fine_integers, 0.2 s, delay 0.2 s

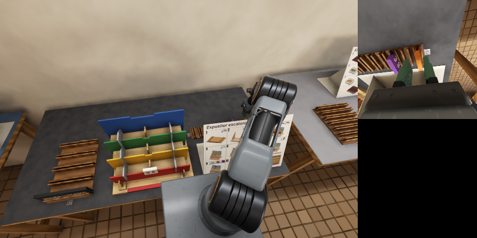R 510 -337 101, -1 0 -100, 0 -100 0, 28. Base. Camera 12 154 848, 57 -10 -81, -17 -99 0
50988,-33687,10092,31410,-55,-148,2784,0,0,0

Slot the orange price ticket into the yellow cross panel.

51012,-33715,8418,31396,-55,-13,2784,6,3,1
